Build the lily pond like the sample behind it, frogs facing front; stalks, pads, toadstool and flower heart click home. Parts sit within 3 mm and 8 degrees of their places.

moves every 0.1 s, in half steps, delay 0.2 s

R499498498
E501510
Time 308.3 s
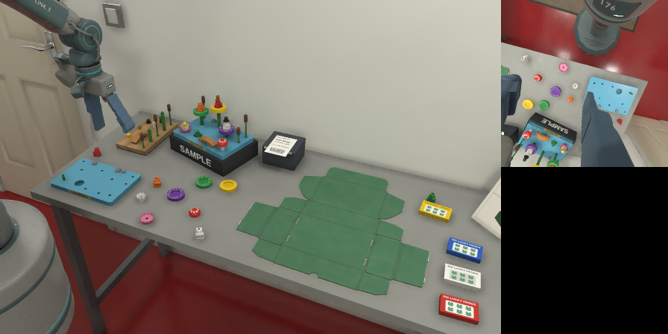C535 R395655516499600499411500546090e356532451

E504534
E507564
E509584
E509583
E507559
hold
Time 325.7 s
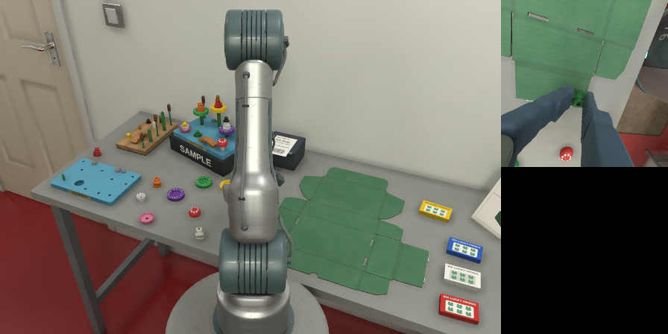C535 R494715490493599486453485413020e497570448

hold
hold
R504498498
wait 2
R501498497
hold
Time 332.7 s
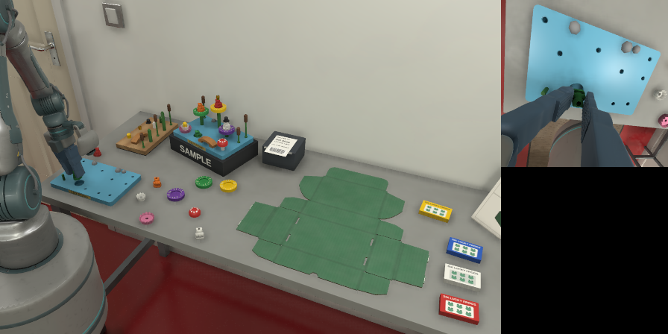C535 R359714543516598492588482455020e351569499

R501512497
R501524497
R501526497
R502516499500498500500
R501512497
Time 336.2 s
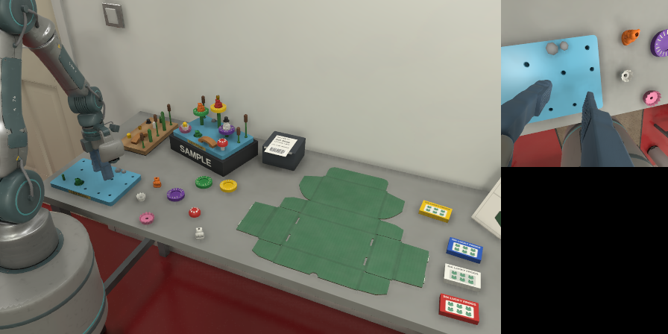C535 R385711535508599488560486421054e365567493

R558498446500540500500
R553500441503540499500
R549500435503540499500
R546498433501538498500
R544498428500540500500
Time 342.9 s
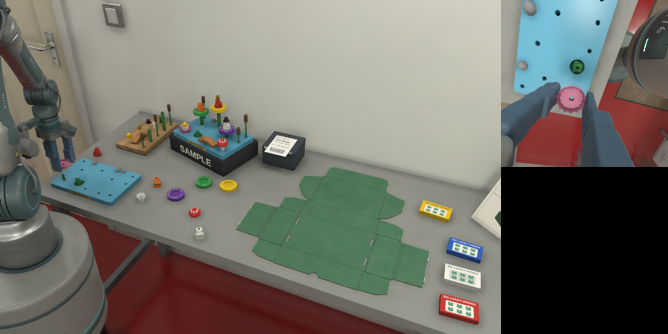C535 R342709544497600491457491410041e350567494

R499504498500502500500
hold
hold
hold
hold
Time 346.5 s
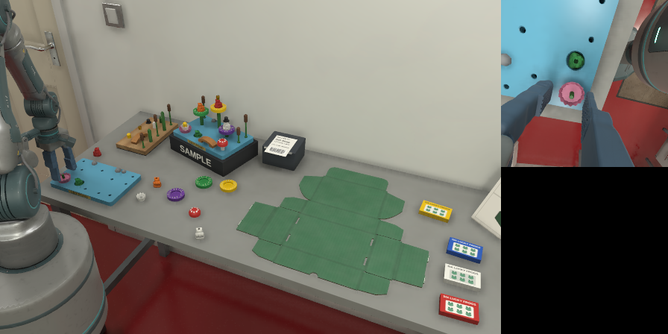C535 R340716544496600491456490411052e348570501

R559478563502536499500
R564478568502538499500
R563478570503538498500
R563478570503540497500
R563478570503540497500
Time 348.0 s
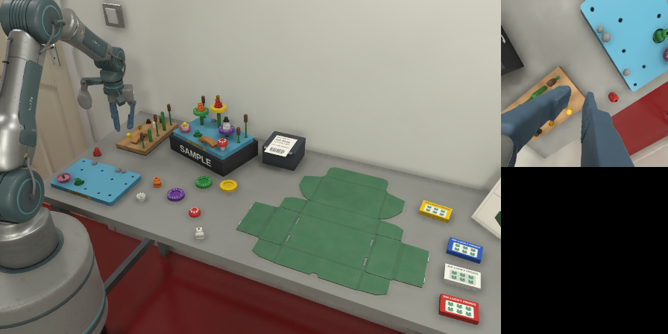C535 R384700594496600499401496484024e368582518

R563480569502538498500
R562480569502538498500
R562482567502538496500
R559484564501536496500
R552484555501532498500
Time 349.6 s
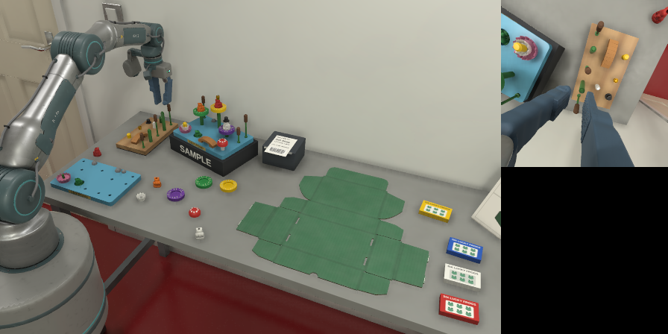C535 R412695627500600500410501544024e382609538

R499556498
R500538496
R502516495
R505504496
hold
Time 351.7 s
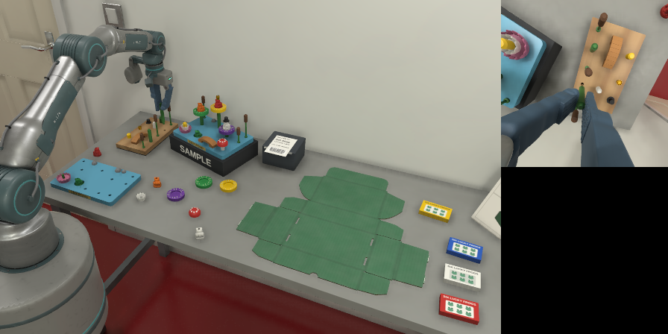C535 R412700627500600500410500544011e382611539

R500480496
R499460494
R496432491
R494420487
R490422485
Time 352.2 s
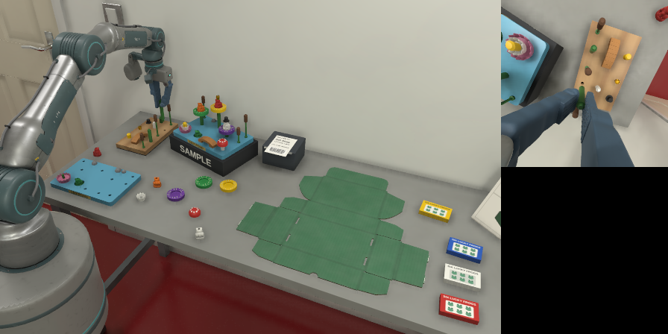C535 R412695627500600500410500544011e382610538

R487440478
R473464458
R457484434
R443504414
R437518406
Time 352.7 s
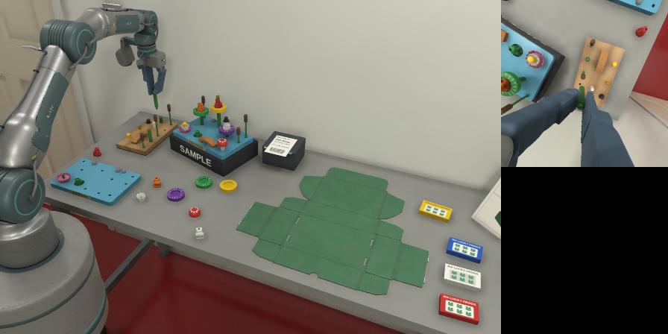C535 R408681620500600500410500544011e379599532

R436528405
R436530405
R437532406
R436532405499500503500
R436532405
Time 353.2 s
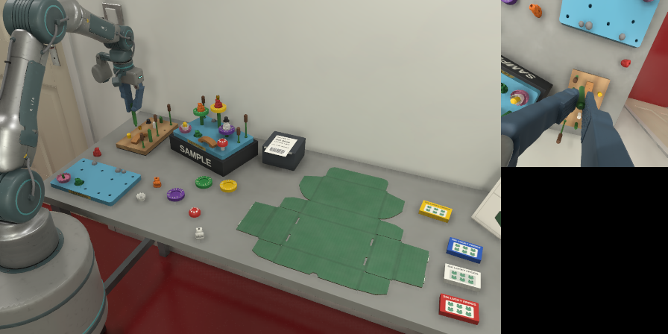C535 R391687597500600501410500544011e370580515

R436530405501500502500
R437530408
R441530411
R450528424
R460526441
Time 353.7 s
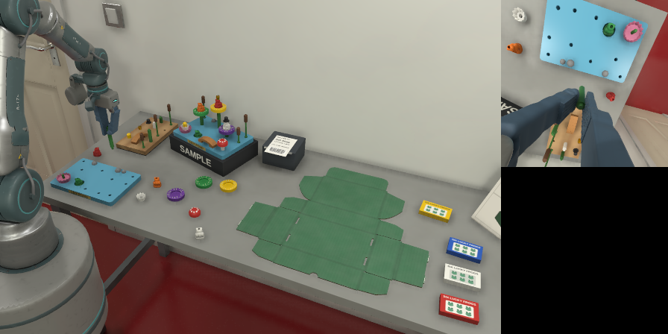C535 R375696574500600501410499544011e363570501

R479526466
R490526485
R498516496
hold
hold
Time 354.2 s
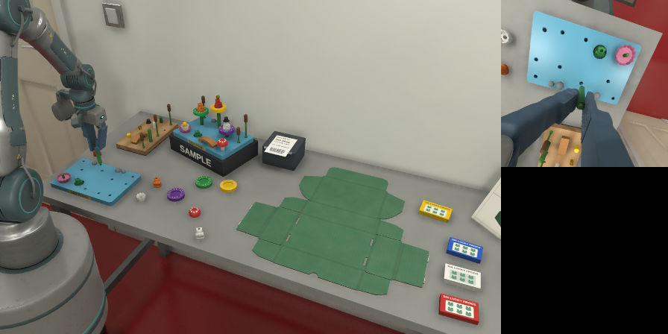C535 R368703564499600501410499544011e360568498

hold
R501498497
R502504495
R503514492
R505520491
R504518494
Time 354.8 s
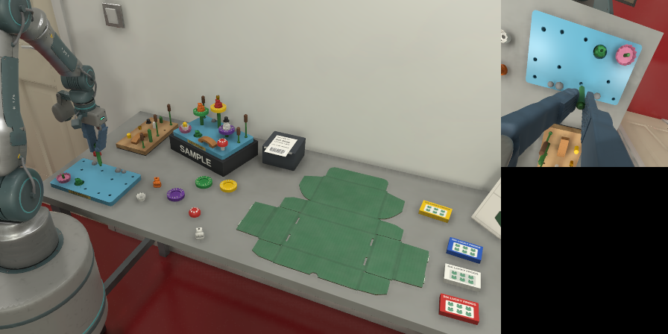C535 R368703563499600501410499544011e360569498

R501512497
R499508498
R499508498
R499508498
R501510497
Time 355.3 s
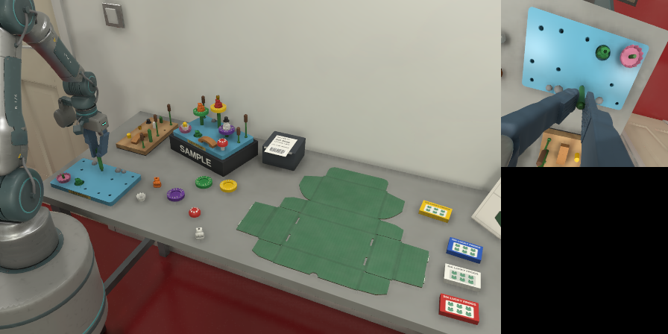C535 R369708562499600501410499544011e361570501

R501512497
R501514497
R501520497
R501522497
hold
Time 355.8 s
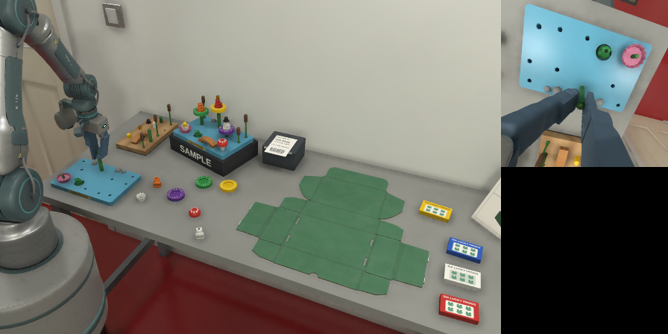C535 R369710563499600501410499544011e361571503

R499514498
R499500498501500502500
R500492496
R500490496
hold
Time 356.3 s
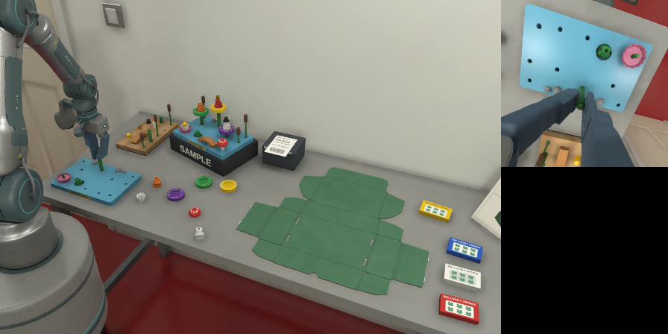C535 R369710563499600501410499544011e361571503

hold
R499494498
R499498498499500503511
hold
hold
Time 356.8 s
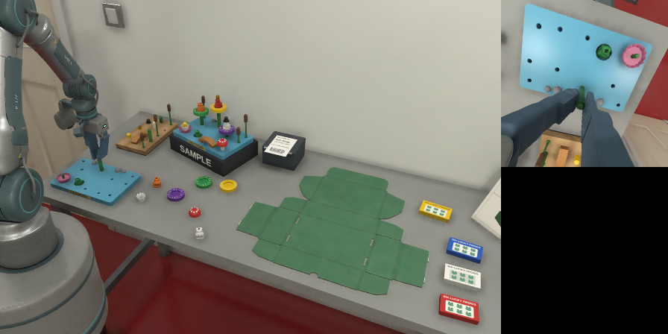C535 R369710563500600501410499544011e361570502

R501498497500500500500
hold
hold
R499494498
R499480498
R499464498
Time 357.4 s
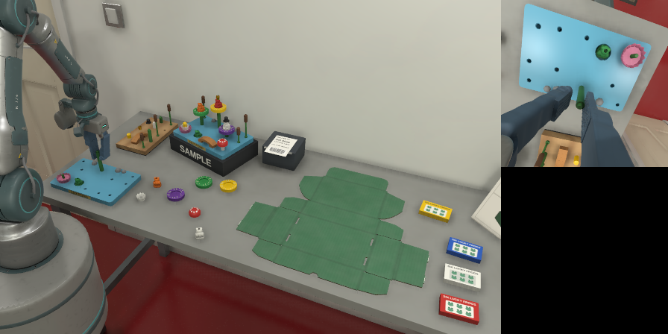C535 R368710563499600501410499544022e361571502

R503454501
R506452508
R516462528
R525476548500500500503
R537488571
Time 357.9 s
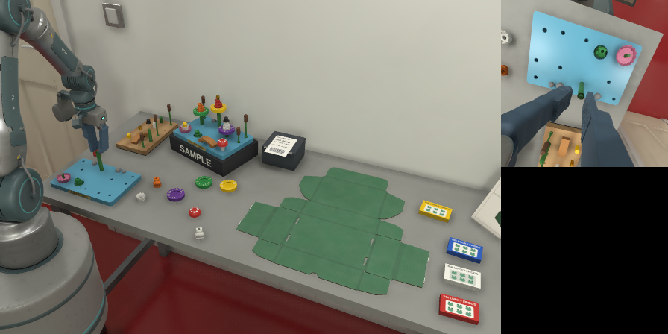C535 R369702563499600501410499544022e360568497

R546492589501500502500
R550494598
R550494598501500502500
R548492599
R548490599503500501500
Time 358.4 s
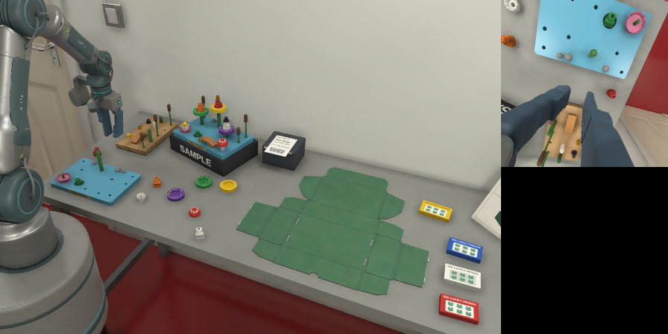C535 R378698583498600501410498544025e365574508

R550492598
R552492597503500501500
R550492598
R549494596503500501500
R545498587
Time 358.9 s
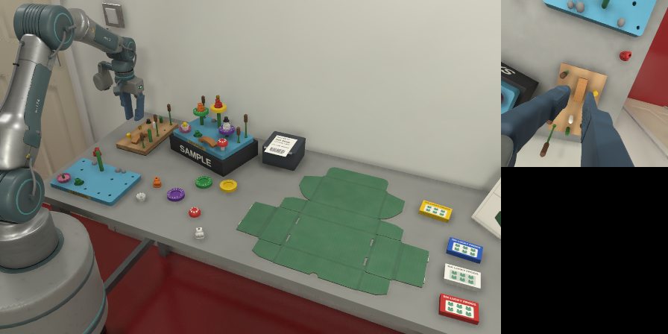C535 R391697608496600501410496544025e372589525

R539506575503500501500
R526524554
R517542534
R509544514
R504534503
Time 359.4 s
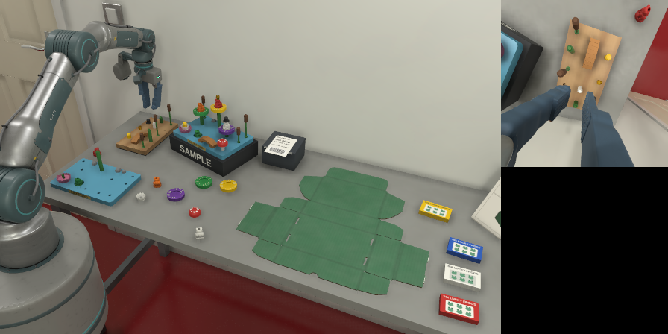C535 R401700630495600501410495544025e379612541

R501516497
hold
hold
hold
hold
R497516499
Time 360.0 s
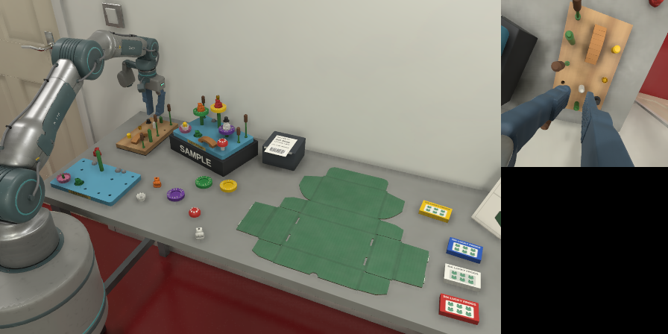C535 R402707632495600502410495544025e379615542

R496536500
R494556501
R496558500
R497548499
R500532496
R503514496
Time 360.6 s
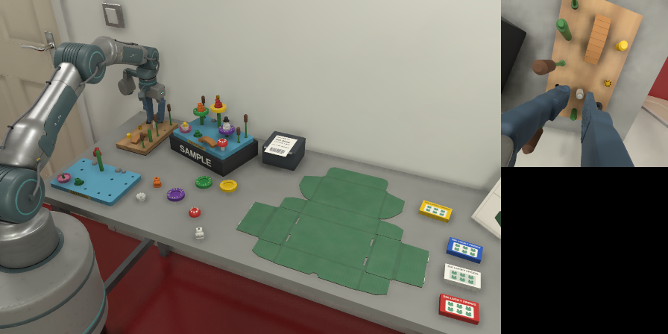C535 R401716632495600502410495544025e379619544

R504502494
hold
hold
hold
R501498497500500500475
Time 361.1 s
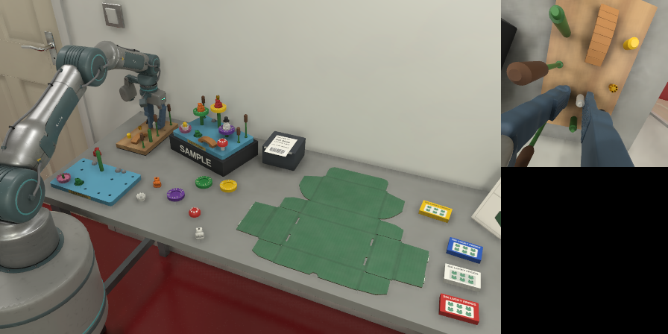C535 R402721632495600502410495544025e380621545

hold
hold
hold
hold
hold
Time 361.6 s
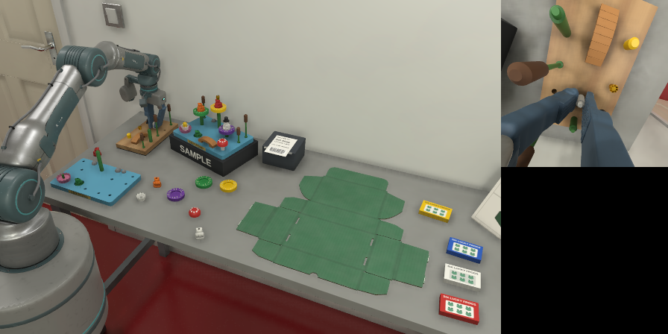C535 R402721632495600502410495544012e380621545

R499490498
R499476498
R501460497
R501450497
R501456497
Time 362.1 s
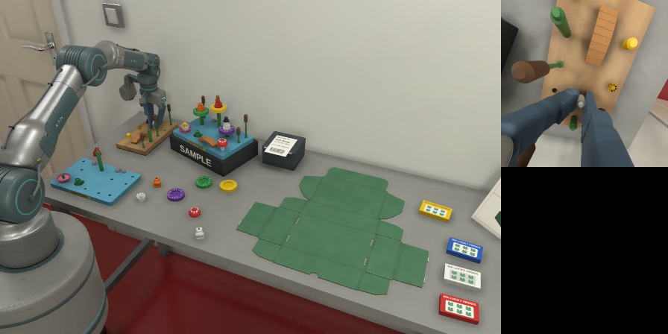C535 R402720632496600502410495544011e380620545

R500476496
hold
hold
hold
R499480494
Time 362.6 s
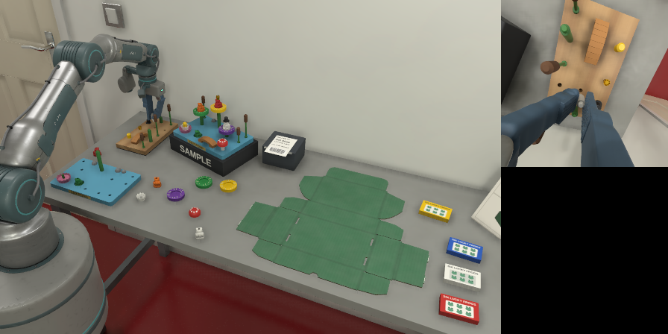C535 R402712632495600502410495544011e379617543

R498462492500498500500
R497440486500496500500
R496436478500494500500
R494440459500486500500
R490456434500478500500
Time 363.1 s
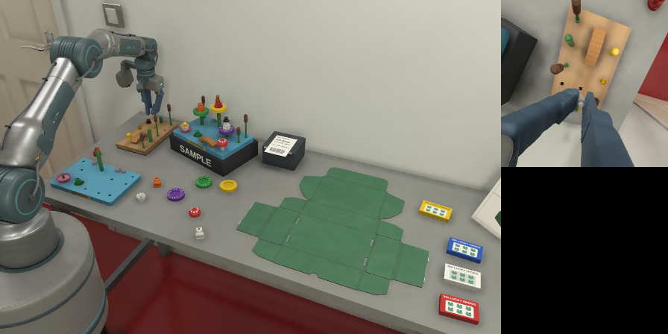C535 R401704630496600502409495542011e379613541

R486476410499470503500
R483490396499464503500
R481504389498460501500
R480512388500460500500
R480516388498460500500
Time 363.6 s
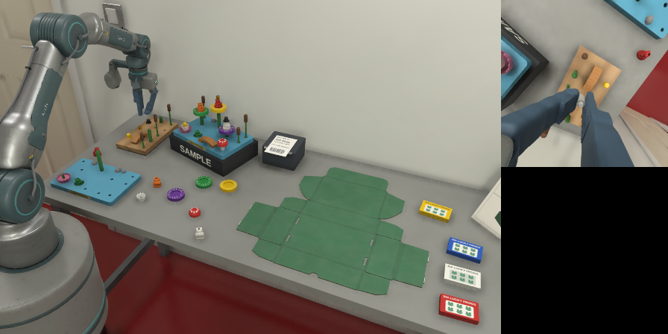C535 R398697611494600501402494519011e376594528

R483516389498460502500
R482514388498462502500
R481514389498462500500
R480514389498460500500
R481516388498460502500
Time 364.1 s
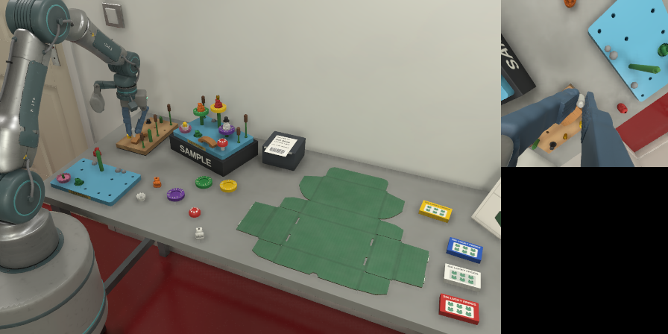C535 R393702583493600499401493484011e373579513

R481516389498462501500
R482516390497462501500
R481516387498460499500
R482516387497460501500
R481514390497462501500
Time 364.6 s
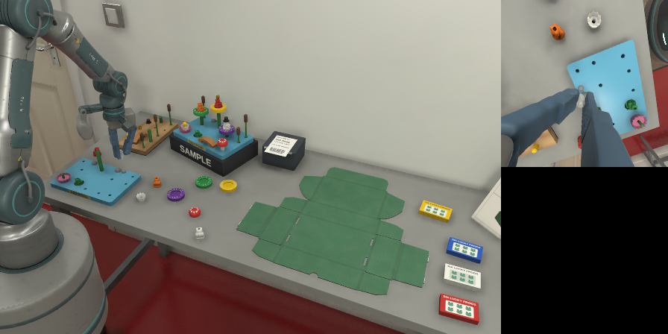C535 R388706555493600497413493451011e370570499

R483514397499464502500
R486516416499470502500
R489520438497478500500
R493524467499488499500
R497526484
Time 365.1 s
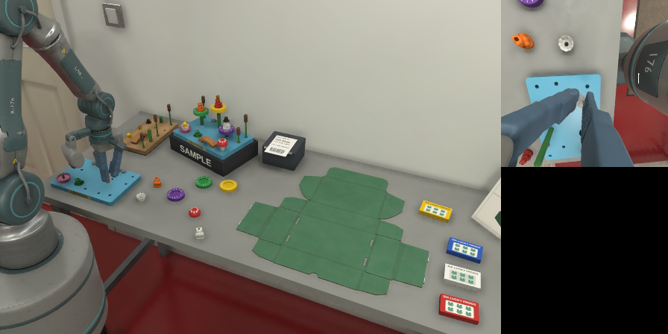C535 R384710530494600495432492427011e368565487

R498516494
hold
R500496500500500500500
hold
hold
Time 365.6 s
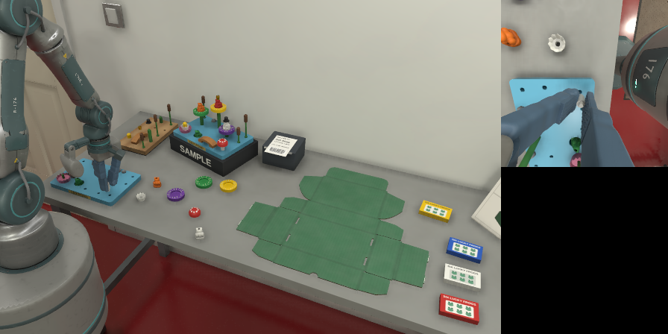C535 R383715527495600494435492425011e369566490

hold
hold
R499500498
hold
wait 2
R499508498
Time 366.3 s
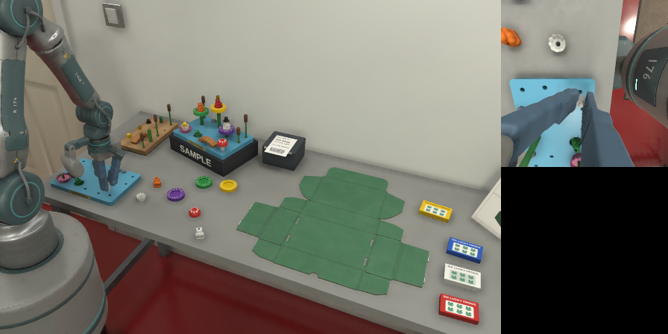C535 R383715527495600494435492425011e369566490

R499518498
R500520500
R500514500
R499510498
R499510498
